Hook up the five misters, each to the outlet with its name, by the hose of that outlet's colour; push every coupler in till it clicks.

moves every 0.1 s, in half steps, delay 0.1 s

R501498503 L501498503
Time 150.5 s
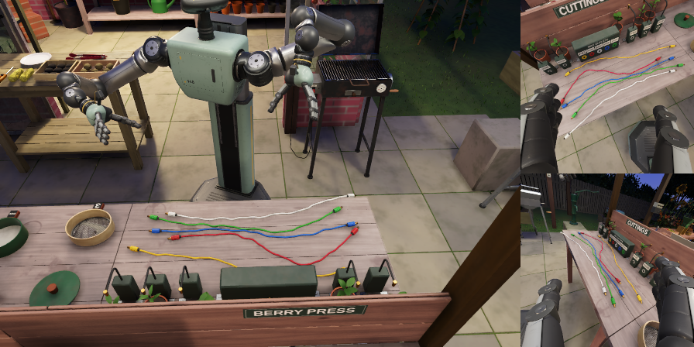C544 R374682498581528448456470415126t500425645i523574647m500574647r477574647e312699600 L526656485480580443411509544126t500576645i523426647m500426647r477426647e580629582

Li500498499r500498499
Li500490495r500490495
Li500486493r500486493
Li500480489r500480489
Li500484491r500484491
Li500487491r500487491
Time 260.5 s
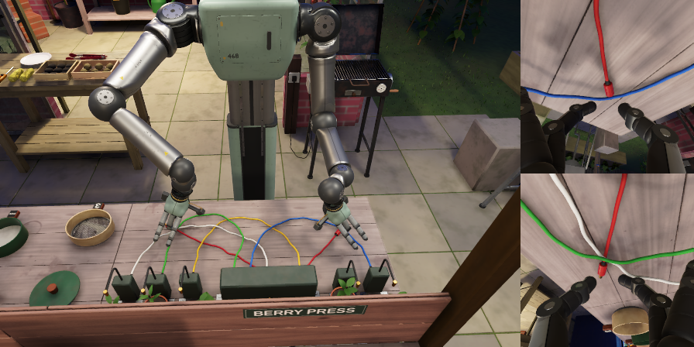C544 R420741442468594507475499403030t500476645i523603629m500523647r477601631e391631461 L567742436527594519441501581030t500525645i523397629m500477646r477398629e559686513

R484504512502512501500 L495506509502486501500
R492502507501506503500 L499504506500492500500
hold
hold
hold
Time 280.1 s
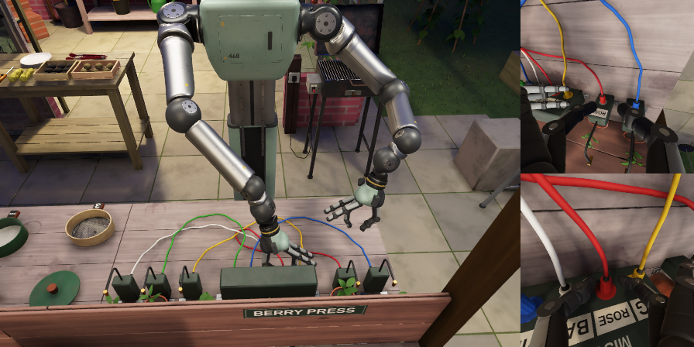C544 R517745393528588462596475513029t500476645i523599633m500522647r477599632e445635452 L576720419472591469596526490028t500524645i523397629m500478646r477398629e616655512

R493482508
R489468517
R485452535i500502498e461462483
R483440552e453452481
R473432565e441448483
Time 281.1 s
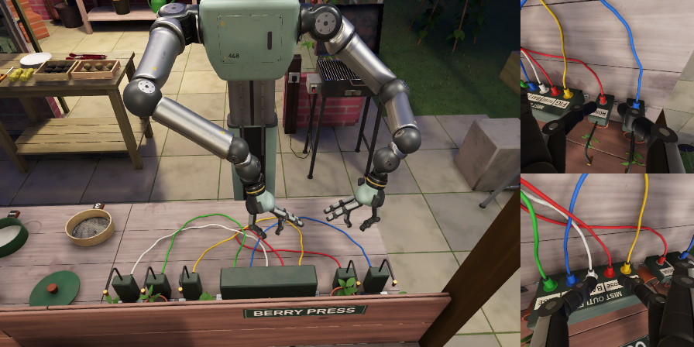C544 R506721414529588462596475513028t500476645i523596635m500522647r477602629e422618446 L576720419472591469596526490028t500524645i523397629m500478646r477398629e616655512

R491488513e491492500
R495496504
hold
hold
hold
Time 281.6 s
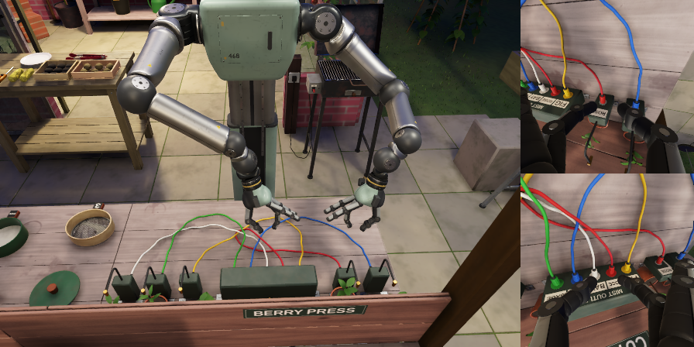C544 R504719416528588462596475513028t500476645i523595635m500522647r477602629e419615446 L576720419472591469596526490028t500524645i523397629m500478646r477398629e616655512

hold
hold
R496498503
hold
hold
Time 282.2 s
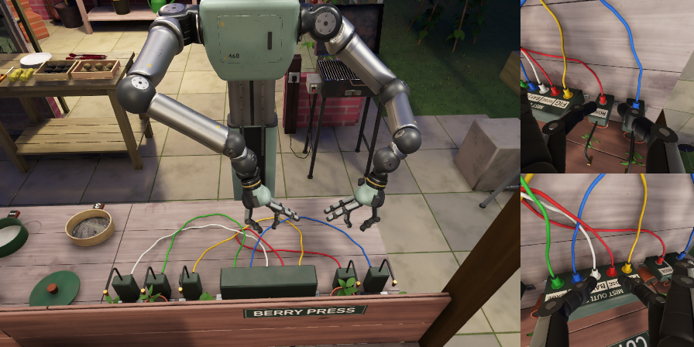C544 R504719416528588462596475513028t500476645i523595635m500522647r477602629e419615446 L576720419472591469596526490028t500524645i523397629m500478646r477398629e616655512

done
